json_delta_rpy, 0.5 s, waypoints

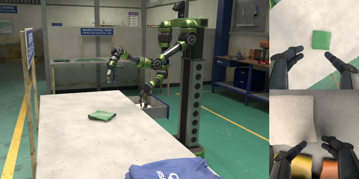R 373 -47 691, 2 -8 -100, -24 97 -9, 38, tips 0 -28 146, 12 27 146, -12 27 146. L 796 397 1052, 10 12 -99, 64 75 16, 56, tips 0 37 145, 12 -36 147, -12 -36 147. Base. Camera 1231 2202 1441, -31 -92 -23, -95 32 1

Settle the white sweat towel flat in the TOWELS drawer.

{"right": {"position": {"x": -2.1, "y": -4.2, "z": -25.4}, "rotation": {"roll": -3.8, "pitch": -1.0, "yaw": 0.0}, "thumb": {"thumb_x": 0.0, "thumb_y": 0.5, "thumb_z": 0.3}, "index": {"index_x": 0.0, "index_y": 0.2, "index_z": -0.1}, "middle": {"middle_x": 0.0, "middle_y": 0.4, "middle_z": 0.5}}, "left": {"position": {"x": 0.1, "y": 0.1, "z": -0.1}, "thumb": {"thumb_x": 0.0, "thumb_y": 0.7, "thumb_z": 0.1}, "index": {"index_x": 0.0, "index_y": 0.1, "index_z": 0.1}, "middle": {"middle_x": 0.0, "middle_y": 0.1, "middle_z": 0.1}}, "base": {"forward": -0.1, "left": 0.0, "turn_left": 0.0}}
